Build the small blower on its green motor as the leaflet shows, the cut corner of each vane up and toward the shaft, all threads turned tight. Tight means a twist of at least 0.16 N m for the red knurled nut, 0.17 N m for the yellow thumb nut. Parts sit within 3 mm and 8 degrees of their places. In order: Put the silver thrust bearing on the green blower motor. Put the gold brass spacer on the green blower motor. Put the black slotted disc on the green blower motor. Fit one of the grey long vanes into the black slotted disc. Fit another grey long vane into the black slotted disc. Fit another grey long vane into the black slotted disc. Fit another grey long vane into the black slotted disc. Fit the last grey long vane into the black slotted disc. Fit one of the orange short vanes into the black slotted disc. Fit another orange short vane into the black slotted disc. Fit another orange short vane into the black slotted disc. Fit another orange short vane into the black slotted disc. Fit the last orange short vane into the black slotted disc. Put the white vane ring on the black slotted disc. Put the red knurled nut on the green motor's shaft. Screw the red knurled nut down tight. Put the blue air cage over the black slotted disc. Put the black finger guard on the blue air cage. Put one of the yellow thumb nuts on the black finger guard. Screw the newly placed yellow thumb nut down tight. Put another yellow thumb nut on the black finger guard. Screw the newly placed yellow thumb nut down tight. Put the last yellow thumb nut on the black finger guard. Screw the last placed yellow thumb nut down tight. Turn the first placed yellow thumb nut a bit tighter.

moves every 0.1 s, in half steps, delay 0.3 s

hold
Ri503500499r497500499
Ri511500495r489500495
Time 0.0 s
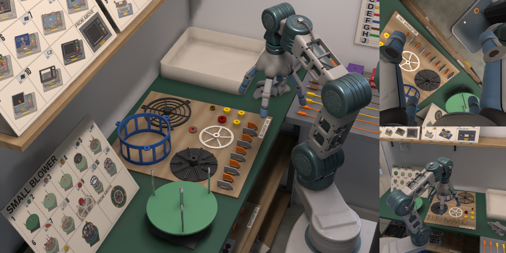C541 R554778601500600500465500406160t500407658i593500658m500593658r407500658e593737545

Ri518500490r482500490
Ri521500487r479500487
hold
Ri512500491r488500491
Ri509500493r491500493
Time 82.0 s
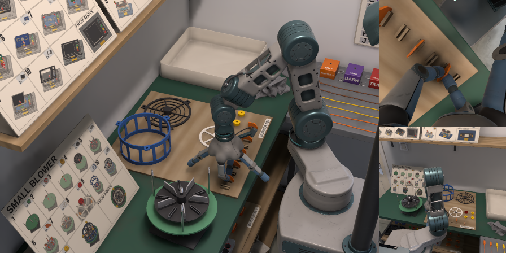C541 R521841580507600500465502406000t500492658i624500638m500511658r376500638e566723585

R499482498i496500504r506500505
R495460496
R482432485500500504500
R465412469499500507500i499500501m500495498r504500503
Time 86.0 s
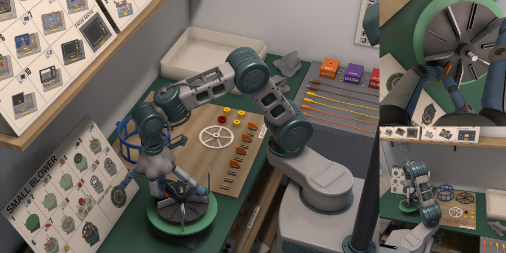C541 R472817539508600498483500401000t500492658i619500643m500511658r386500646e531732565

Rt500493500i503500498m500506500r495500496
Ri504500497m500502500r493500494
Ri504500496r492500494
R500498500i503500497r494500495
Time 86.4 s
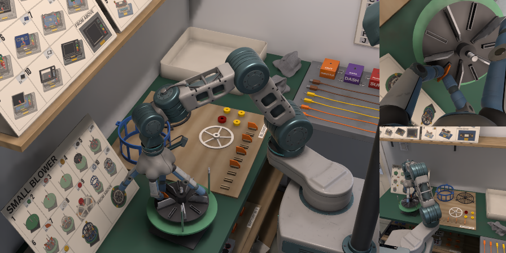C541 R472817539508600498483500401008t500488658i619500643m500515658r386500646e531732565

R501486502i502500498
R506472506
R525464525499500503500i501500499r499500499
R545464548500502504500
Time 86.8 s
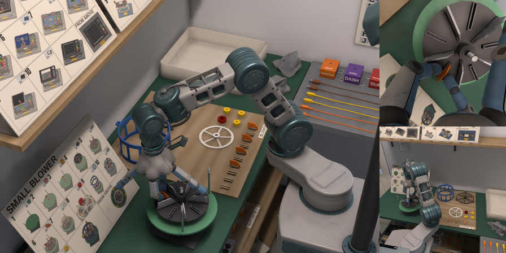C541 R472817539508600498483500401013t500484658i623500639m500516658r377500639e531731565

R570470571502504508500
R581480583502508508500
R589488590503510505500
R590496592502510503500
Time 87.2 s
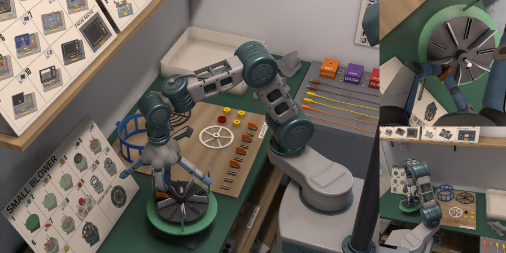C541 R478810547505600498482499402013t500484658i624500638m500516658r376500638e544726572

R588506591501510502500
R588518591502510499500
R587528589501510497500
R585534586500510496500
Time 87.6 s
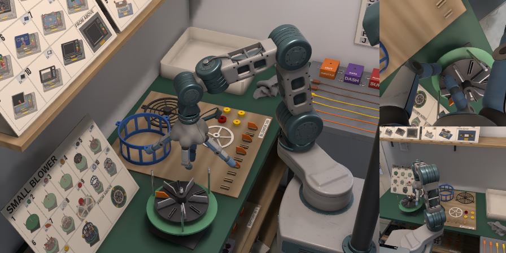C541 R497808566499600499475499403013t500484658i624500638m500516658r376500638e568722583

R581546583499508494500
R574558578498506492500
R557572560498504492500
R539580540500500491500
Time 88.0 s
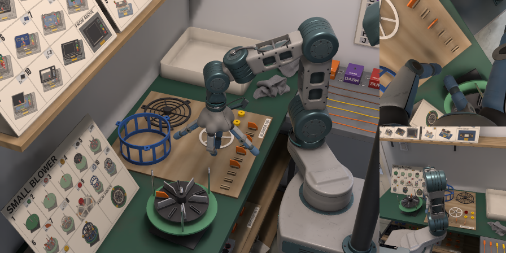C541 R516815584501600499468499405013t500484658i624500638m500516658r376500638e583722587

R518570520
R504548507
R500524500
hold
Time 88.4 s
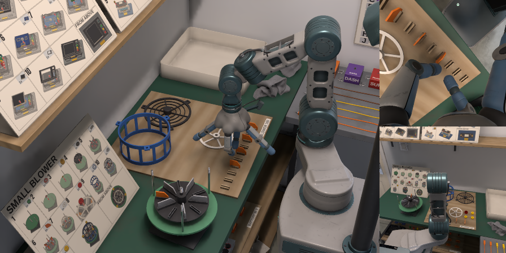C541 R527830596507600497466500406013t500484658i624500638m500516658r376500638e579722589

hold
hold
hold
R500512500500502500500
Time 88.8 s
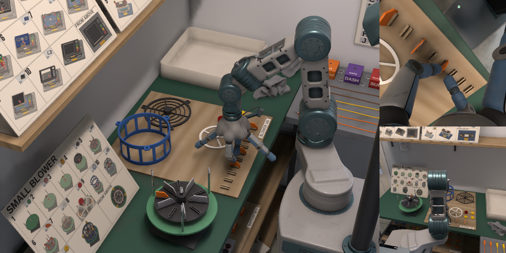C541 R527835596507600498466500406013t500484658i624500638m500516658r376500638e576723589

R500522500502502499500e485508506
R500528500
R500526500503500501500
R500516500
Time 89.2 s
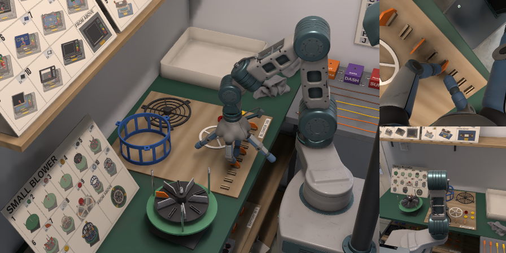C541 R527838596507600498466501406013t500484658i624500638m500516658r376500638e575723590

Rt500506500m500494500
hold
Rt500506500m500494500
Rt500506499m500494499
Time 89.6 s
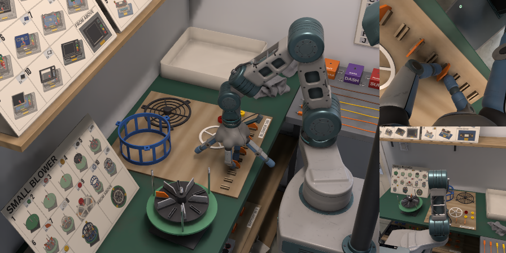C541 R527841596507600499466502406007t500487658i624500638m500513658r376500638e572724590

R500496500t500504498i499500501m500495498r501500501
R499482498i497500502m500495497r503500502
R498464497500504500500i496500503r504500503
R492432486501520502500i495500504r505500504
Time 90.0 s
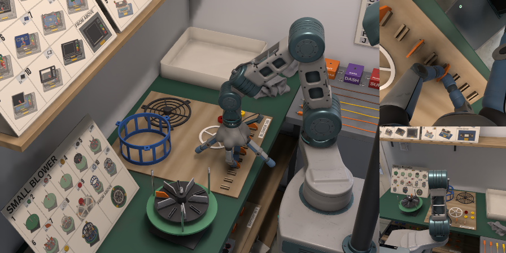C541 R527841596507600499466502406000t500491658i624500638m500510658r376500638e573724590

R485406474503538505500i495500504m500496498r505500504
R477394460504566507500
R473394448504588507500i496500503r504500503
R468398440500598504500
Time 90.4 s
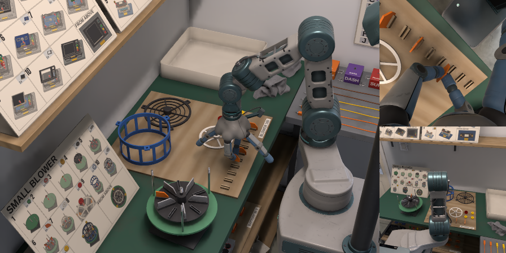C541 R525827593505600500452502412000t500491657i619500642m500509658r382500643e582722588

R467400434499602503500
R464404428499602503500i498500502r502500502
R459412422500602500500
R454426414499600498500
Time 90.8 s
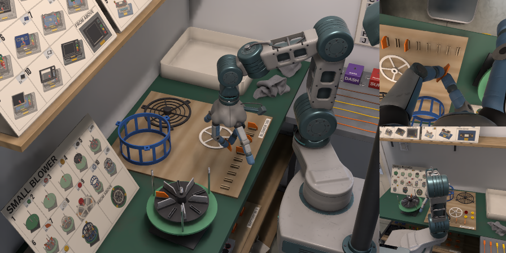C541 R518802579500600500404500472000t500491657i615500645m500509658r385500645e589722587

R450442407497600499500
R452472406495594503500
R455506411492588507500
R460546421490582510500
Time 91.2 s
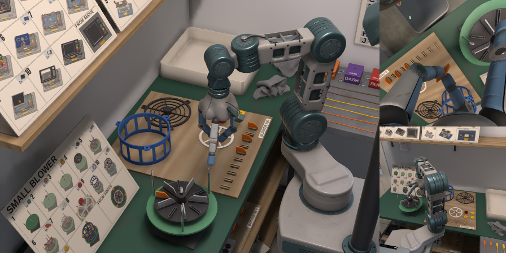C541 R510789563500600500407500536000t500491657i614500647m500509658r386500647e579722585

R469576437488576511500
R481596458488552511500
R490600478489526513500
R497580490493510508500
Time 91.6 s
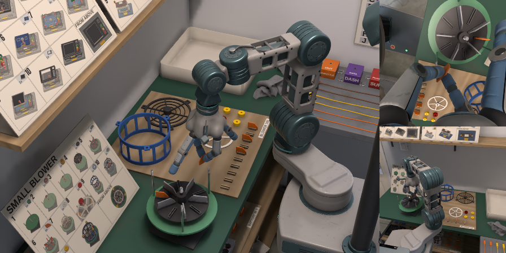C541 R501796547493600497445499584000t500491657i614500647m500509658r386500647e570722581

R501552497
R500526500
hold
R501500502499500503500
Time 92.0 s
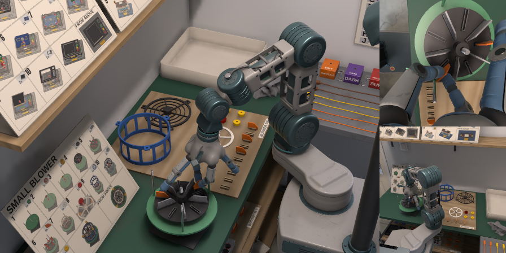C541 R500814544487599494456500590000t500491657i614500647m500509658r387500647e567722580

hold
hold
R499504498500498500500
R497506499497496499500
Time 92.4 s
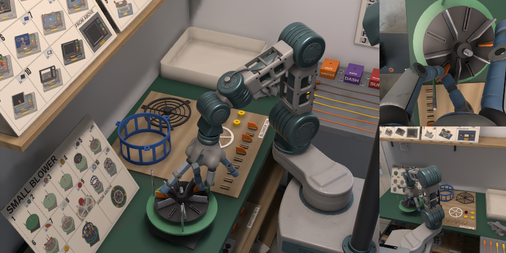C541 R500814544486599493456500590000t500491657i614500647m500509658r387500647e568722580

R498508501
R499508503500498500500
R503506501502500499500
R502504499503500496500
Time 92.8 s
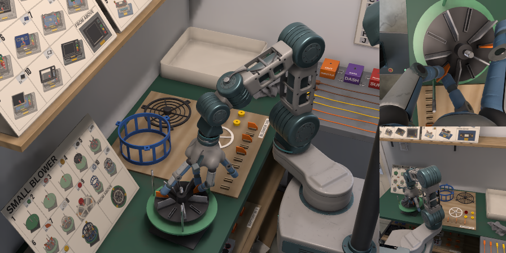C541 R500815544486599492454501589000t500491657i614500647m500509658r387500647e567722580

R499502498504500491500
R495502498507500487500
hold
R499502498
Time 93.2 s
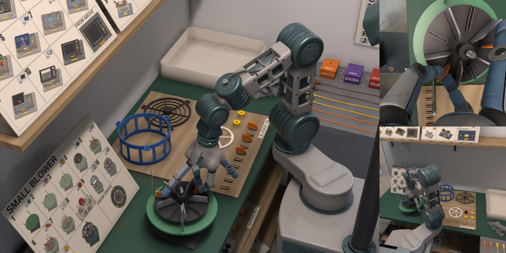C541 R500816544490599494454501589000t500491657i614500647m500509658r387500647e565722578

hold
R500500500
hold
R500504500
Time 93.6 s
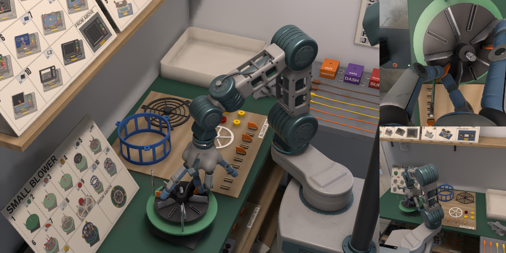C541 R500817544493600496454501589000t500491657i614500647m500509658r387500647e562722577

R500508500t500501499m500497498
Rt500501500m500499500
Rt500499500m500501500
Rt500497500m500503500
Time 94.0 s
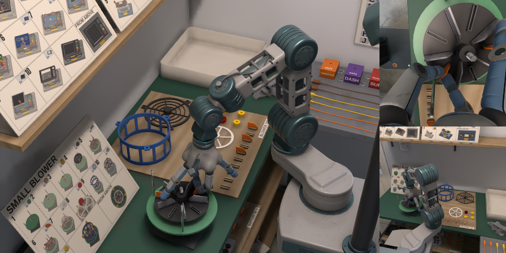C541 R499818543493600496454501589000t500490657i614500647m500509658r387500647e562722577

Rt500495500m500505500
Rt500495500i505500496m500506500r495500496
Ri508500494m500504500r492500494
Ri508500493r492500493
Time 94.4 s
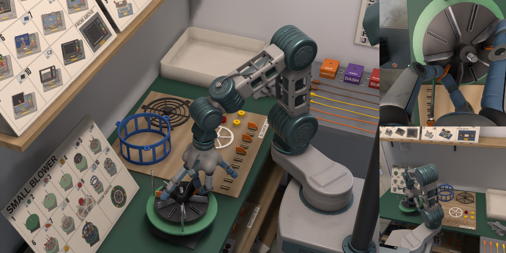C541 R499818543493600496454501589006t500487658i614500647m500512658r387500647e562722577

R500498500i506500495r494500495
R500484500
R501462502502500499500i502500498r498500498
R506432510503500496500
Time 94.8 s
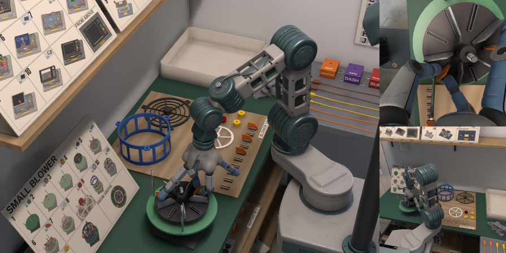C541 R499817543493600496454501589013t500484658i622500640m500516658r378500640e562722577

R511412524503502494500r499500499
R521418546503510494500
R533438566503522494500
R545466589502536492500
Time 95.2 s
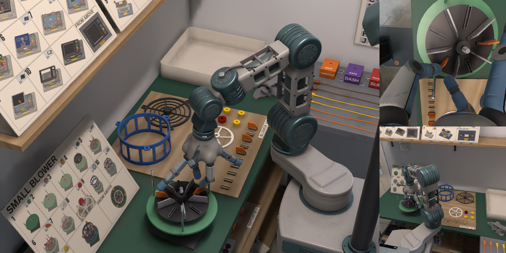C541 R501804546495600497454500589013t500484658i623500639m500516658r377500639e567722579

R553490603503546494500
R556514608504550495500
R556528608503552496500
R552540606501552497500
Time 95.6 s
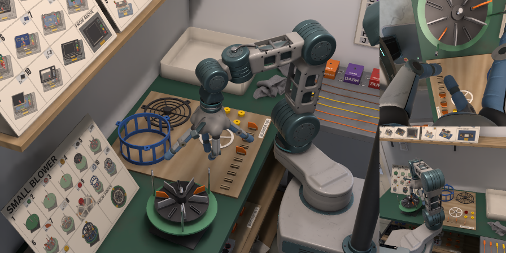C541 R510796564499600499477500597013t500484658i624500639m500516658r376500639e579722584

R551550602500550500500
R550556598501546497500
R549558596500540496500
R546566591500526496500
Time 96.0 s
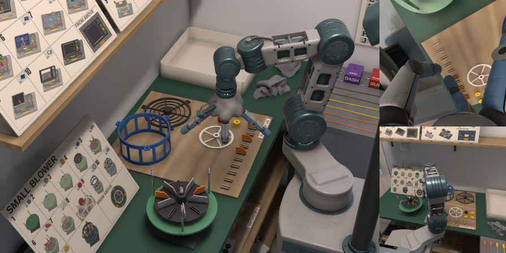C541 R521804586500600499515501599013t500484658i624500639m500516658r376500639e592723585

R542576584501510493500e476494518
R532586565501500493500e457496529
R519590542500498496500
R509572520
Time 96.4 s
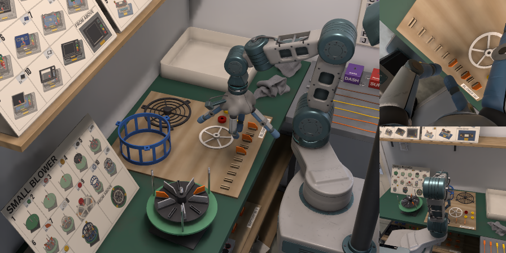C541 R533821608505600498535500594013t500484658i624500639m500516658r376500638e590722586

R503548505502500499500
R500524500
hold
hold
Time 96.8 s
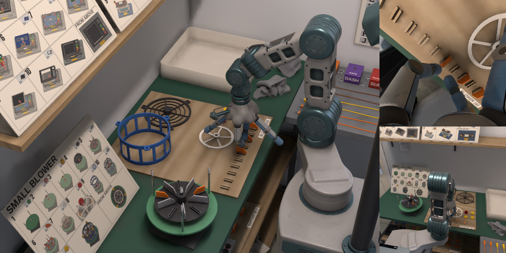C541 R535834612507600497535500594013t500484658i624500639m500516658r376500638e580722591

hold
hold
R497512499502500499500
R497522499e485504511
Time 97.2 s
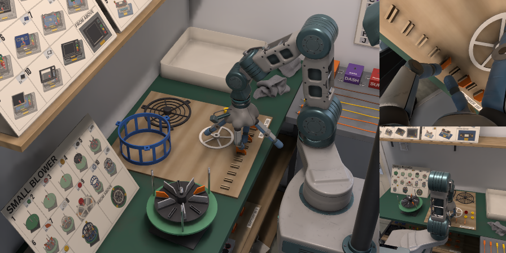C541 R534835612507600498535500594013t500484658i624500639m500516658r376500638e580722591

R497528499502500499500e485506513
R500526500
R500516500
Rt500505500m500494500
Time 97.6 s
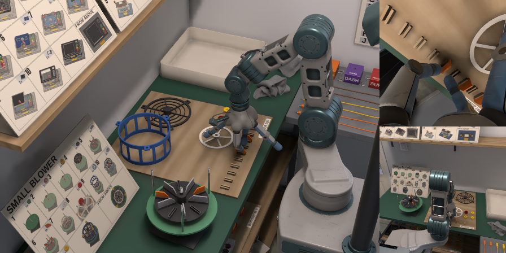C541 R534839612507600499535499594013t500484658i624500639m500516658r376500638e577723593

hold
Rt500506500m500494500
Rt500506500m500494500
R500496500t500502499m500498499
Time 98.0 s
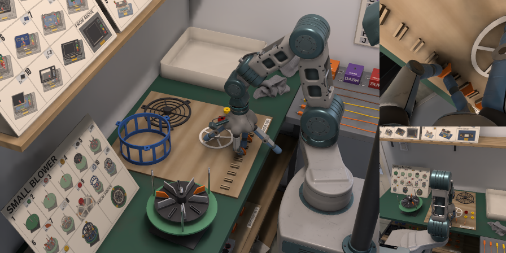C541 R534841612507600499535498594006t500488658i624500639m500512658r376500638e575724594

R500482500t500502498i499500501m500495497r501500501
R498460497501498502500i497500503r503500503
R492430482499484503500t500504498i496500503m500494497r504500503
R485406465498464505500t500504499i496500503m500495498r504500503
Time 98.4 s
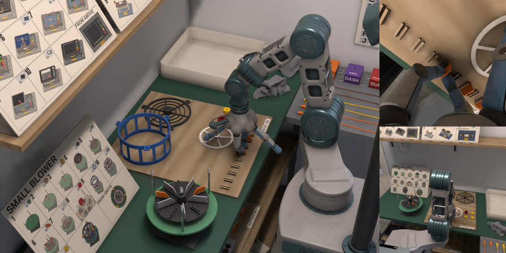C541 R534839612507600499535498594000t500490658i623500639m500510658r376500639e577723593

R473404440498438505500i497500503r503500503
R465414417498418505500i495500504r506500504
R458426404497408504500
R455432399497406504500
